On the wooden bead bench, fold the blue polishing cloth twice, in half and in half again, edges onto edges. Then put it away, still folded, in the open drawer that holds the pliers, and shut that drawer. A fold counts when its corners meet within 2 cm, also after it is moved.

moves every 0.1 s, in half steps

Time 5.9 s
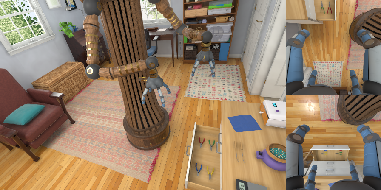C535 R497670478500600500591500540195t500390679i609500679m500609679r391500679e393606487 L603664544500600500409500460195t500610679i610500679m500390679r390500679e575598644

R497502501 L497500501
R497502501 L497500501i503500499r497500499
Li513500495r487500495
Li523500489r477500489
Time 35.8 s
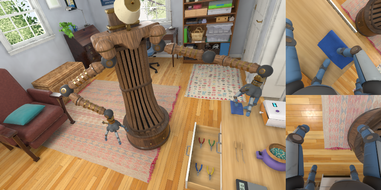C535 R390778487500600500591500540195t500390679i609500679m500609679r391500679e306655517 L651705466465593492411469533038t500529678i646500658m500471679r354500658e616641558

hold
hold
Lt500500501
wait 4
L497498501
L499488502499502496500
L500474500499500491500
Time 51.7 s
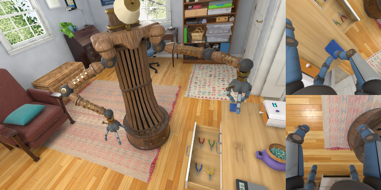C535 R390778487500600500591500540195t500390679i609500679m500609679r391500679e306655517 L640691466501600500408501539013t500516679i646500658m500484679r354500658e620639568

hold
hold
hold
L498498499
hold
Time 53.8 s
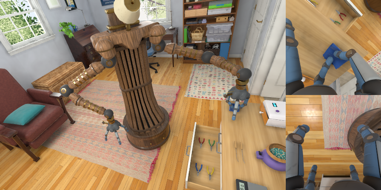C535 R390778487500600500591500540195t500390679i609500679m500609679r391500679e306655517 L640707467500600500414500552010t500515678i646500658m499485678r354500658e618646568

L483506507500536500500e505492506
L481506507500536500500m501498501
L482506509502536501500t500503502
L482506509502536501500
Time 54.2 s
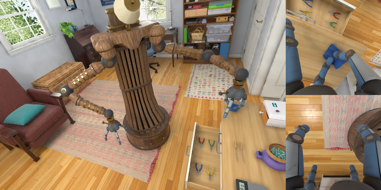C535 R390778487500600500591500540195t500390679i609500679m500609679r391500679e306655517 L637707468501600500432500573009t500514678i646500658m499485678r354500658e619645571

L483506507500536500500m502497502
L483506507499538502500t500504502
L483506507501538503500
L483506507502536501500t500504501m503498501e502492501
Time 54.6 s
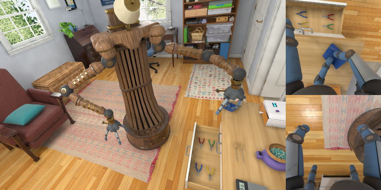C535 R390778487500600500591500540195t500390679i609500679m500609679r391500679e306655517 L634707469500600500455500590010t500514679i646500658m499484679r354500658e620645572

L483506507500536500500t500504501e503492503
L482506509500536500500t500504501e503494505
L482506509502536501500e501496503
L481506507502536501500t500503502e501496503
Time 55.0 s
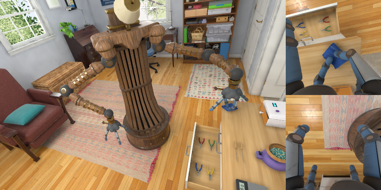C535 R390778487500600500591500540195t500390679i609500679m500609679r391500679e306655517 L630707470501600500482500598012t500516679i646500658m501485679r354500658e621644574

L481506507499536502500m501497502e502496501
L483506507499536502500
L483506507502536501500
L482508509502536501500
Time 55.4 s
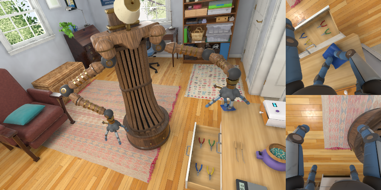C535 R390778487500600500591500540195t500390679i609500679m500609679r391500679e306655517 L627707471500600500509500600012t500516679i646500658m500484679r354500658e621643575

L482508509500536500500
L482506509500536500500
L483508507502534501500e502492501
L488508505502522501500
